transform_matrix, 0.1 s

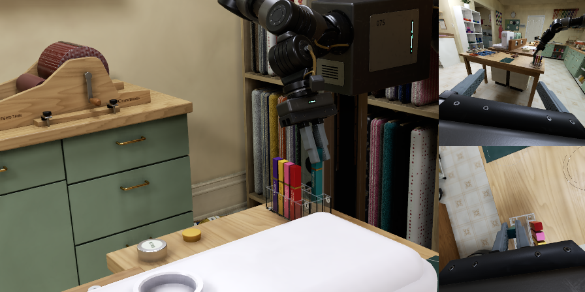R 534 -679 133, 42 -3 -91, -8 -100 0, 15. L 515 -5 227, 37 -93 -7, -92 -35 -16, 110. Camera 1431 -1518 534, -79 53 -29, 57 82 -5
right matrix: 0.904 -0.084 0.418 0.534 -0.079 -0.996 -0.031 -0.679 0.419 -0.005 -0.908 0.133; gripper: 0.015
left matrix: -0.127 -0.920 0.369 0.515 -0.126 -0.355 -0.927 -0.005 0.984 -0.164 -0.070 0.227; gripper: 0.110

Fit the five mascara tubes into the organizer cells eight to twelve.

right matrix: 0.904 -0.085 0.418 0.533 -0.079 -0.996 -0.031 -0.678 0.419 -0.005 -0.908 0.128; gripper: 0.000
left matrix: -0.128 -0.920 0.369 0.515 -0.125 -0.355 -0.927 -0.005 0.984 -0.164 -0.070 0.227
